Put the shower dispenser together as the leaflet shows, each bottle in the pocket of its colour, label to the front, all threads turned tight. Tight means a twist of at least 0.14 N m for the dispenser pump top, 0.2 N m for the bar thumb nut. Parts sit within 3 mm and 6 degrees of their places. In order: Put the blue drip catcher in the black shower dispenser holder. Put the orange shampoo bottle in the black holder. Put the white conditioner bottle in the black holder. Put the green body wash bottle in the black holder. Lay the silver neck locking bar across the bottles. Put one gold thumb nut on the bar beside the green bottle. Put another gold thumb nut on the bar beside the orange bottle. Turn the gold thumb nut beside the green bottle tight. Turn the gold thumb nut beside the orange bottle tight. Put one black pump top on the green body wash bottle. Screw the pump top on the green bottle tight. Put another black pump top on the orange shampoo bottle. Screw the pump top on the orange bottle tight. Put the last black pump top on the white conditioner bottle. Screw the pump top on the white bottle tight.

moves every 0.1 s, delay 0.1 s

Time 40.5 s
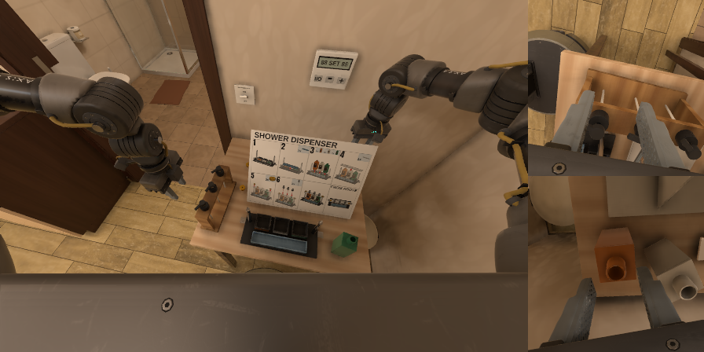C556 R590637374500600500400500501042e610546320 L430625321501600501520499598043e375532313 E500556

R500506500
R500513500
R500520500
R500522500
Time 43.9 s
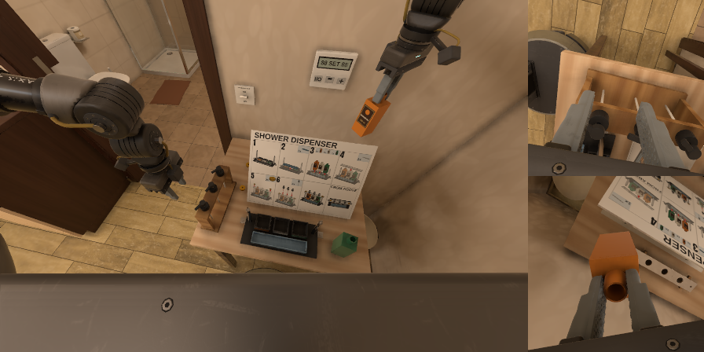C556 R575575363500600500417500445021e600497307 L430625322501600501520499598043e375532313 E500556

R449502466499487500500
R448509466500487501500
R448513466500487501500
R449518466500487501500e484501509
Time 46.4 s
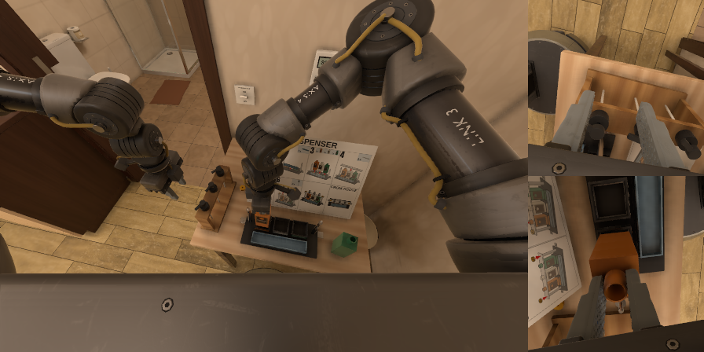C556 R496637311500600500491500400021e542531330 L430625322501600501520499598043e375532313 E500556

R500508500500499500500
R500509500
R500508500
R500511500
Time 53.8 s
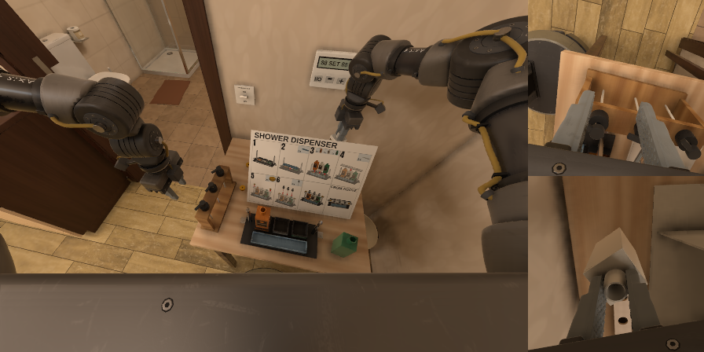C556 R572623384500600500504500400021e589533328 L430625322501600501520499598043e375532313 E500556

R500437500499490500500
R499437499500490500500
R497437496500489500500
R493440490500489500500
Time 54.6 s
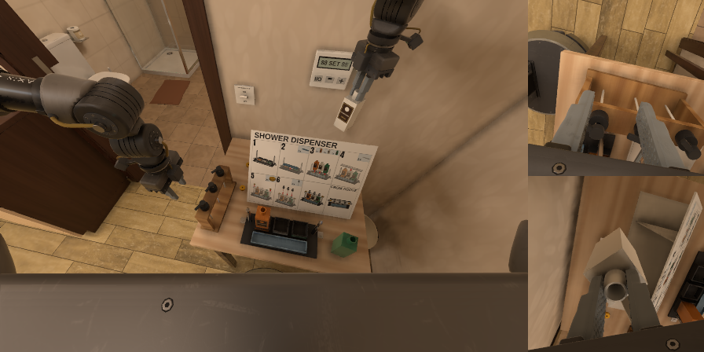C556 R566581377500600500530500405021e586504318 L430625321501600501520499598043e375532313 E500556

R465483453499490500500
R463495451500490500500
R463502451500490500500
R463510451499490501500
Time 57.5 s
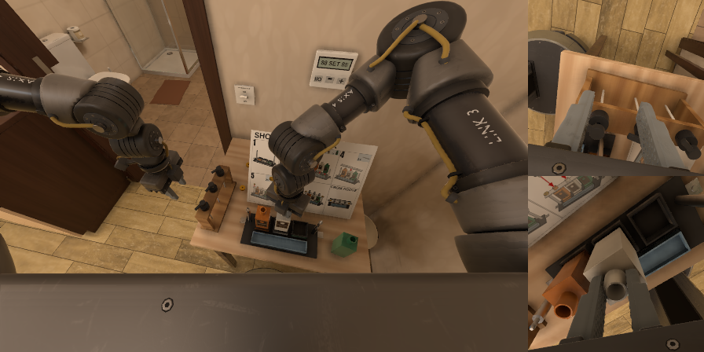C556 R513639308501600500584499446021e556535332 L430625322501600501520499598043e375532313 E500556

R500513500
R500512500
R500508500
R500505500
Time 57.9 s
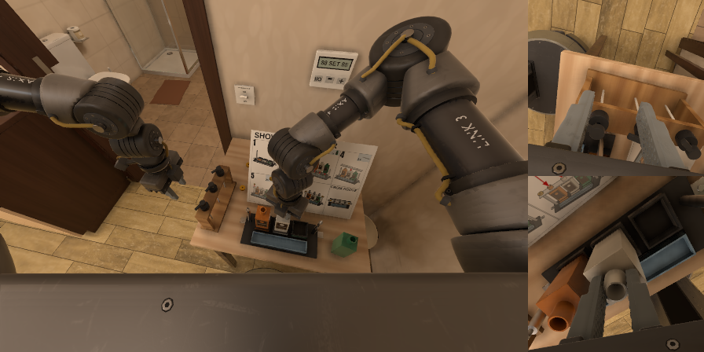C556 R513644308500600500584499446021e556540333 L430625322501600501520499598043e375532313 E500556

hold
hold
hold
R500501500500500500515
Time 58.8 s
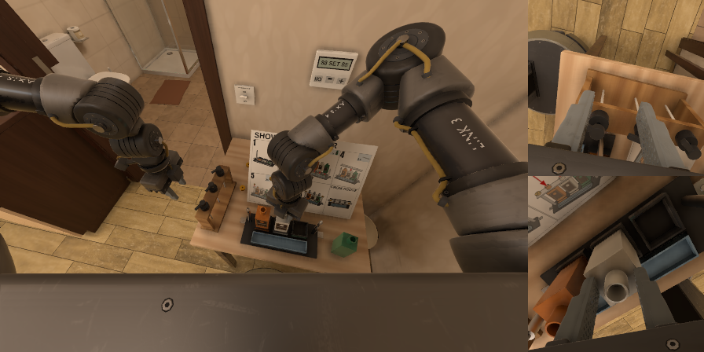C556 R513645308501600500584499446036e556540333 L430625321501600501520499598043e375532313 E500556

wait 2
R500493500
R501484500
R506472502
R511466505500500500506
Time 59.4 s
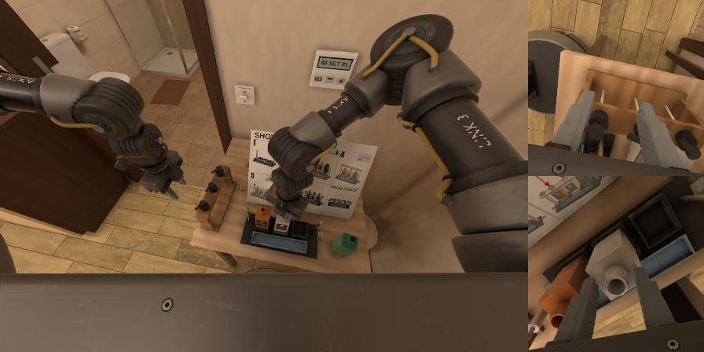C556 R514640308500600500584500446036e557535332 L430625321501600501520499598043e375532313 E500556

R516473507
R517487508
R512498506
hold
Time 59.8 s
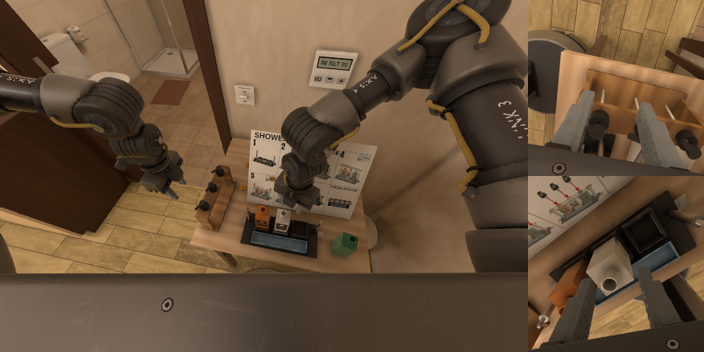C556 R519633311500600500584500446042e565529331 L430625322501600501520499598043e375532313 E500556

hold
hold
R500499499
hold
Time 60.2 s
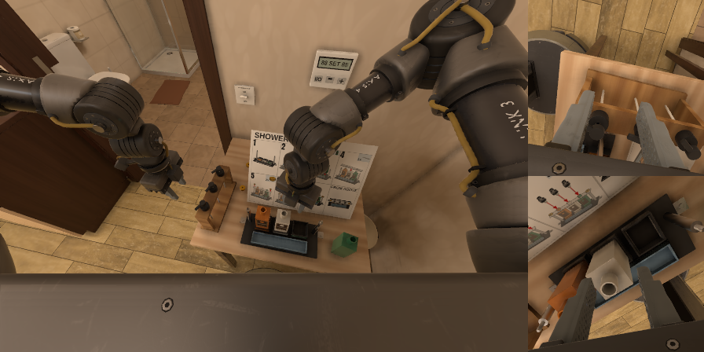C556 R519633311501600500584499446042e566529331 L430625322501600501520499598043e375532313 E500556

R501500500
hold
hold
hold
B500500497
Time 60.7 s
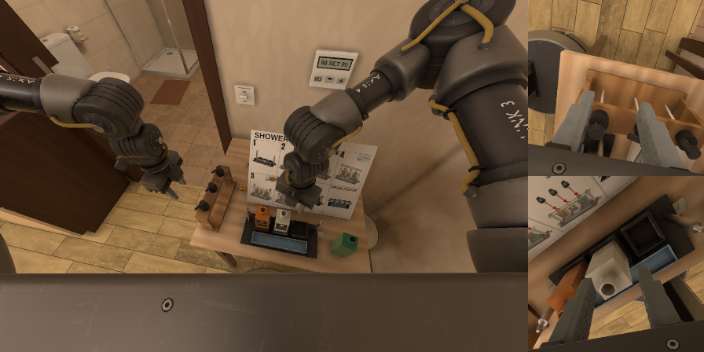C556 R519633311501600500584499446042e566529331 L430625321501600501520499598043e375532313 E500556

B500500487
B500500471
B500500456
R503500500 L503499501 B500500444
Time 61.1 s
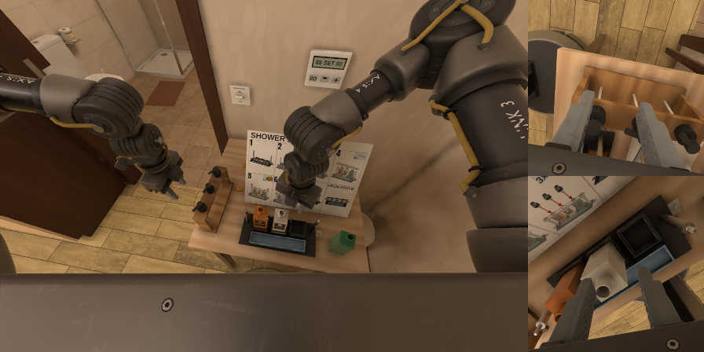C556 R520633311501600500584499446042e568529330 L431625322501600501520499598043e378532316 E500556

B500500436
B500500429
L501500500 B500500425
B500500425
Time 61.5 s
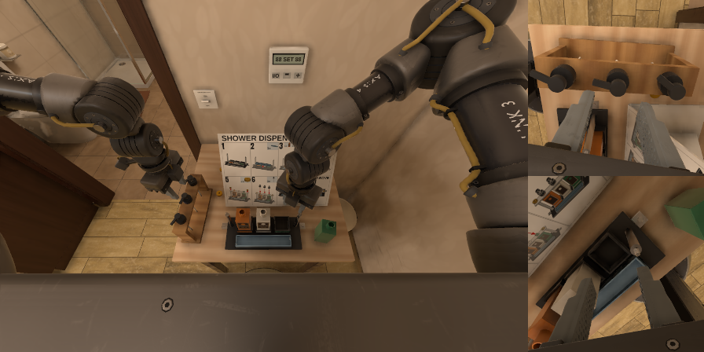C556 R520633311501600500584499446042e569529329 L431625322501600501520499598043e378532317 E500556

B500500430
B500500437
B500500446
B500500458
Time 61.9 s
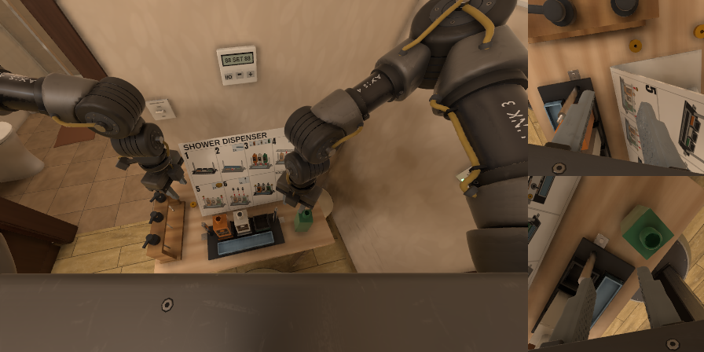C556 R520633311500600500584500446042e566529331 L431625322501600501520499598043e375532313 E500556

L498500499 B500500472
L498500499
R498500500e496497499 L498500499
L498500499
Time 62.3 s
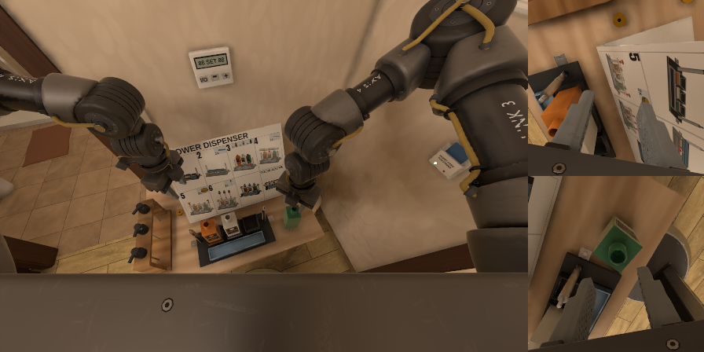C556 R520633311500600500584500446042e565529331 L430625322500600501520499598043e375532313 E500556

hold
hold
hold
R504504501 L495494500
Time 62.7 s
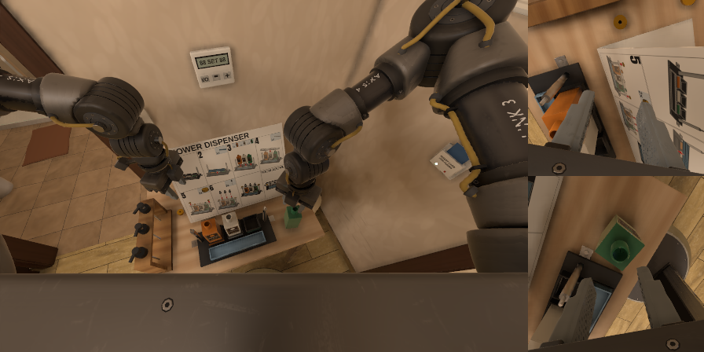C556 R519633311501600500584499446042e565528331 L430625322501600501520499598043e375532313 E500556

R507509503 L488488500
R508512504 L477477500
R508511503 L471471499499500501500e478473472
R505507502 L473473499e482473473
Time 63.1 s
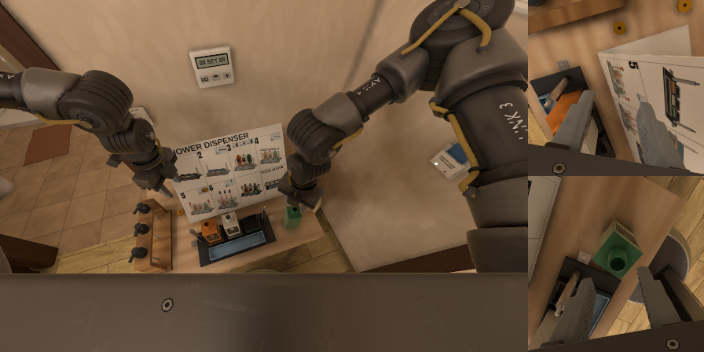C556 R522635312501600500584499446042e567531331 L426621322501600501520499598043e371529309 E500556

R503503500 L481481499
L491490500
hold
hold
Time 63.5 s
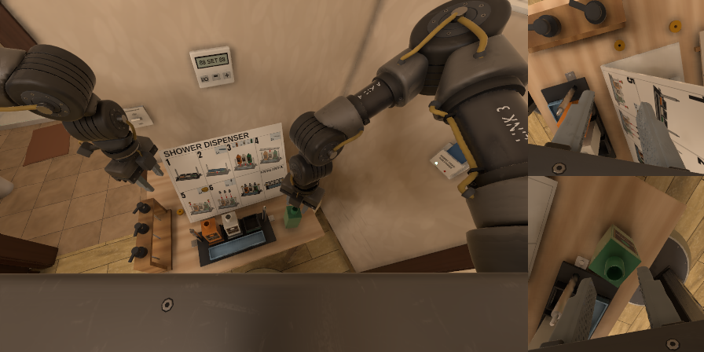C556 R523637313500600500584500446042e569532332 L418612322500600500520500598043e365522301 E500556

L500500500
hold
R500503500500500501500
R499509501
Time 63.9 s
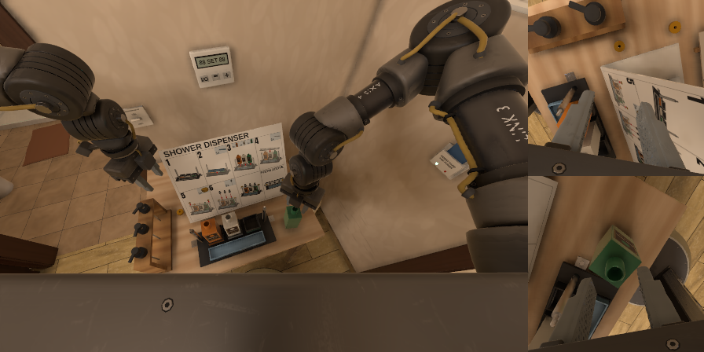C556 R523637312500600500584500446042e569533332 L418612322500600500520500598043e365521301 E500556

R499516501
R499521500
R500520500
R500514500
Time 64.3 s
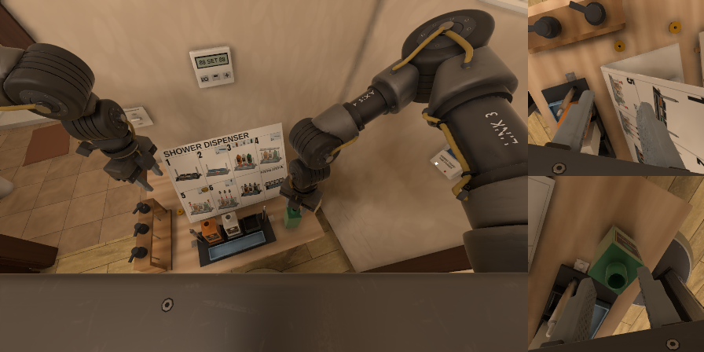C556 R523642313500600500584500446042e569538332 L418612321500600500520500598043e365521301 E500556

R500507500
R500502500
hold
R500500500500500500460
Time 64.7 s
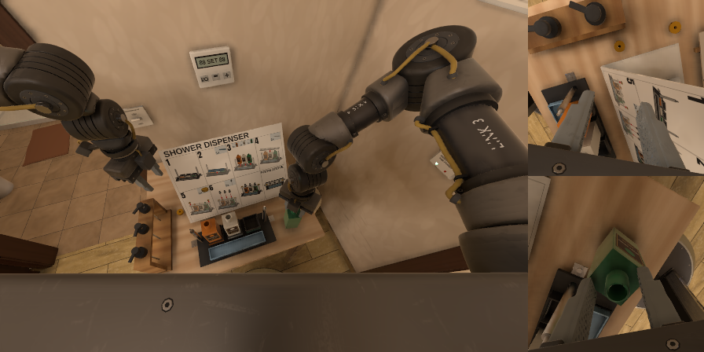C556 R522646313500600500584500446042e568541333 L418612322500600500520500598043e365521301 E500556

R500500500500500500460
R500500500500500500462
hold
hold
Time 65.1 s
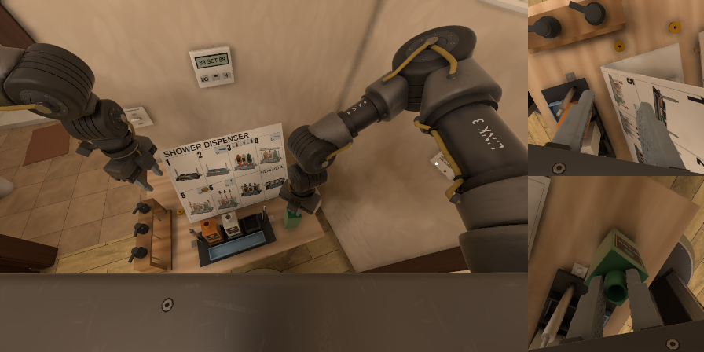C556 R523646313500600500584500446021e568541333 L418612322500600500520500598043e365521301 E500556

hold
R500493499
R498486496500501500500
R491481485500508500500
R482480473500518500500
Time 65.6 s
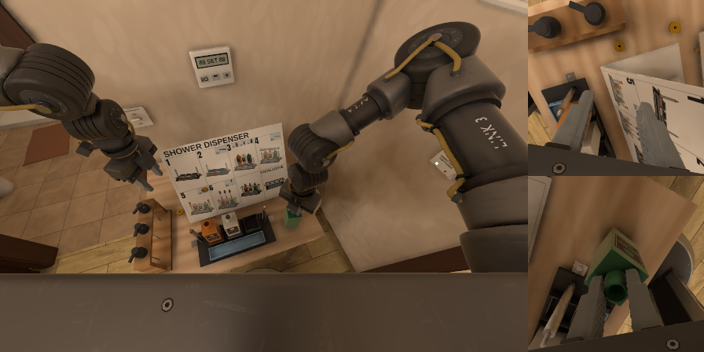C556 R522644312500600500584500445021e568539332 L418612321500600500520500598043e365521301 E500556

R473483466500528500500e455485497
R468486467500536499500
R462490474500540500500
R457492485500541500500
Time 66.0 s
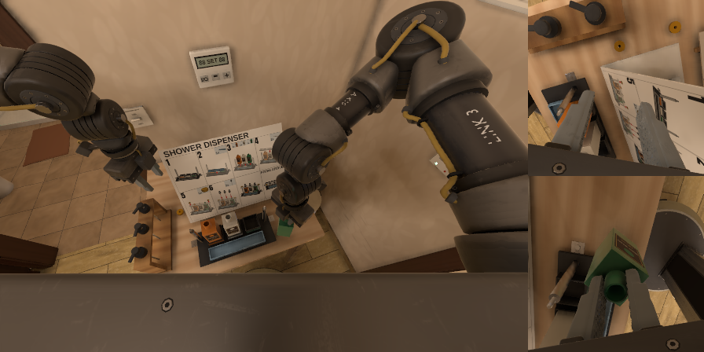C556 R512637300500600500556500417021e549533331 L418612322500600500520500598043e365521301 E500556

R455494500500541500500
R456496513500541500500
R460498524500541501500
R465500530500539501500
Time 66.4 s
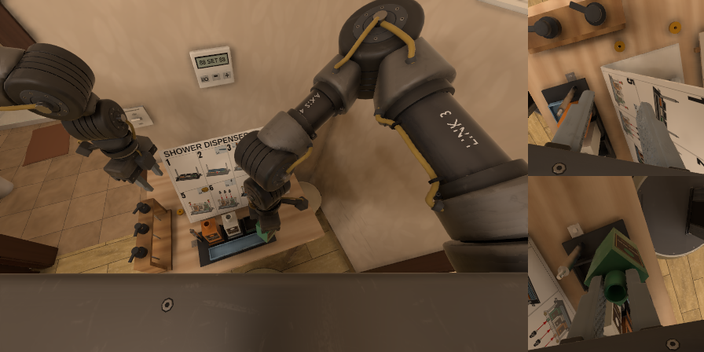C556 R496635300501600500511500401021e538533329 L418612322500600500520500598043e365521301 E500556

R475503526500531501500
R484505519501522500500e493504499
R493504510501511500500
hold
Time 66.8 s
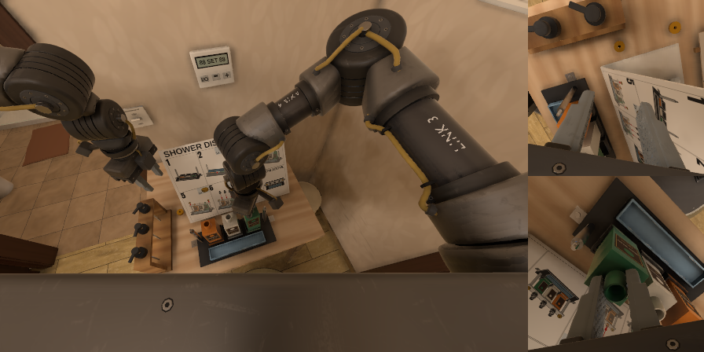C556 R485636310500600500465500406021e534535328 L418612321500600500520500598043e365521301 E500556

hold
hold
hold
R500504500
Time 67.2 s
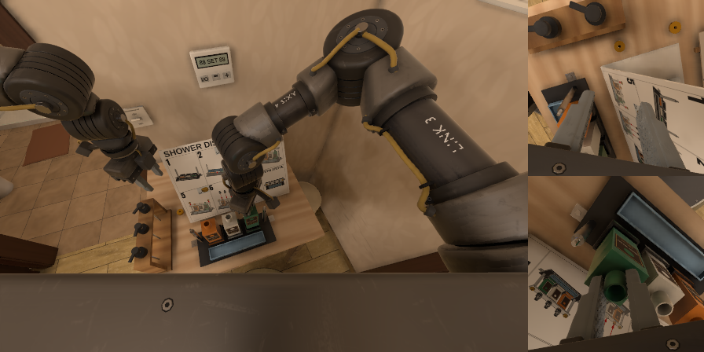C556 R485636310500600500464500407021e534535328 L418612322500600500520500598043e365521301 E500556

R500508500
R500509499
R501509500
R501511500
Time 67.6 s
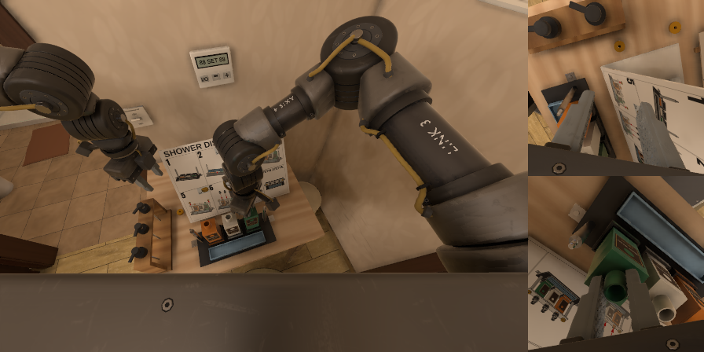C556 R485639310500600500464500407021e534537328 L418612322500600500520500598043e365521301 E500556

R500513500
R500512500
R500509500
hold
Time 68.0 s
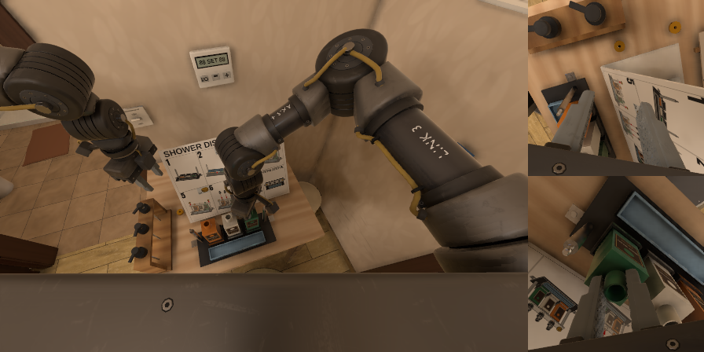C556 R485644311500600500465500406021e533542329 L418612322500600500520500598043e365521301 E500556

hold
hold
R500501500500500500515
hold
hold
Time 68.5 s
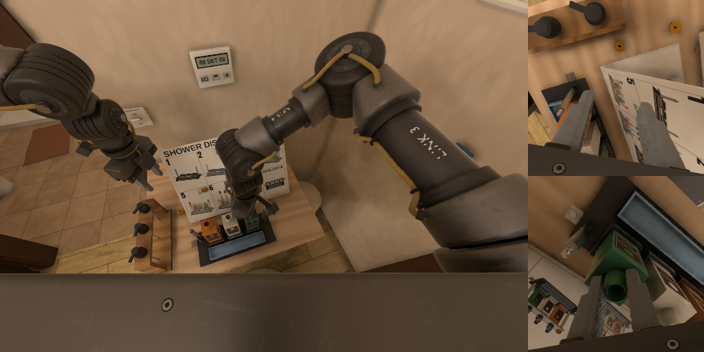C556 R485644311500600500465500406025e533542329 L418612322500600500520500598043e365521301 E500556

hold
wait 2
R500492500 L494497505500500500517
R502484501 L486495512
R510474506 L474496524
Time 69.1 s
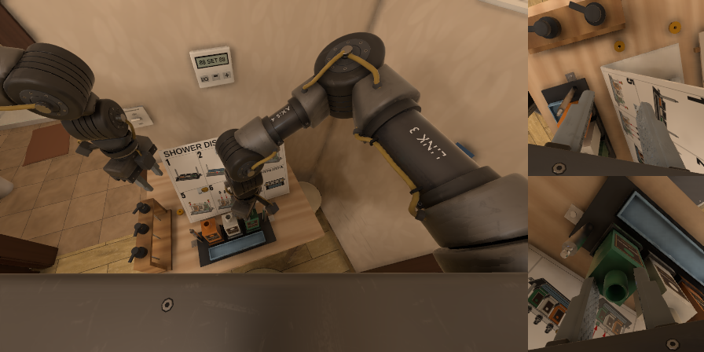C556 R485643311500600500465500406036e533540329 L416612323500600500520500598048e364522299 E500556

R520469512 L465501534
R533473521 L463509542
R542482527 L466516546e501510506
R548489531 L474524548e510510516
